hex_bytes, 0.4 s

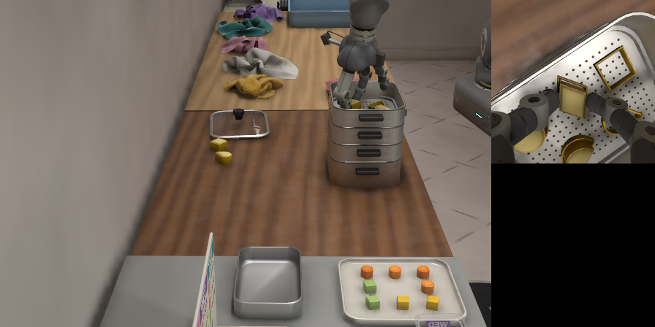R 247 598 1820, -7 96 27, 61 -17 77, 26, tips 0 -26 176, 30 109 169, 0 23 178, -30 109 169. Base. Camera 788, -1 39 92, 100 2 0

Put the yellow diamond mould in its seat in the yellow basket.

8047FA824800800800CDD8007C58058007CD82180084680D8007D781B800800800
